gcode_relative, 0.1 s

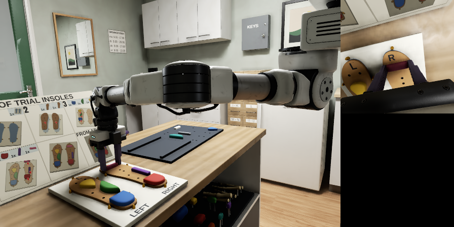R 754 258 36, 0 1 -100, 1 -100 -1, 51. Base. Camera 137 709 327, 61 -77 -18, -79 -61 -5

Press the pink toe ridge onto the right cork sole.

G91 G1 X0.0 Y0.0 Z7.0 A0.0 B0.0 C0.0 S38.7
